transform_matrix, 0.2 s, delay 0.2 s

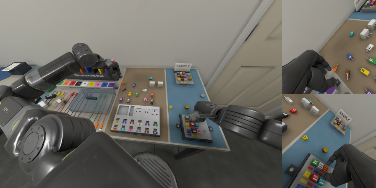R 422 -19 49, 0 0 -100, 87 50 0, 9, tips 15 29 124, 15 64 126, 7 44 66, -9 41 59, -21 40 53. L 359 463 123, 0 0 -100, -98 -20 0, 10, tips 15 -29 124, 15 -65 125, 7 -43 74, -10 -40 66, -21 -39 60. Base. Head 37 46. Camera 112 51 499, 47 42 -78, 60 -80 -7
right matrix: -0.499 0.867 0.002 0.422 0.867 0.499 -0.003 -0.019 -0.003 0.000 -1.000 0.049; gripper: 0.009; thumb: 0.015 0.029 0.124; index: 0.015 0.064 0.126; middle: 0.007 0.044 0.066; ring: -0.009 0.041 0.059; little: -0.021 0.040 0.053
left matrix: 0.198 -0.980 0.003 0.359 -0.980 -0.198 -0.001 0.463 0.001 -0.002 -1.000 0.123; gripper: 0.010; thumb: 0.015 -0.029 0.124; index: 0.015 -0.065 0.125; middle: 0.007 -0.043 0.074; ring: -0.010 -0.040 0.066; little: -0.021 -0.039 0.060
base: 0.000 0.000 0.000
head: 0.650 0.799

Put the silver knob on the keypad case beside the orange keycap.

right matrix: -0.472 0.882 0.002 0.475 0.882 0.472 -0.004 -0.017 -0.004 0.000 -1.000 0.072; gripper: 0.017; thumb: 0.015 0.025 0.124; index: 0.015 0.068 0.126; middle: 0.007 0.045 0.070; ring: -0.009 0.040 0.063; little: -0.022 0.039 0.060
left matrix: 0.198 -0.980 0.002 0.359 -0.980 -0.198 -0.001 0.463 0.001 -0.002 -1.000 0.123; index: 0.015 -0.064 0.125; middle: 0.007 -0.044 0.073; little: -0.022 -0.039 0.060
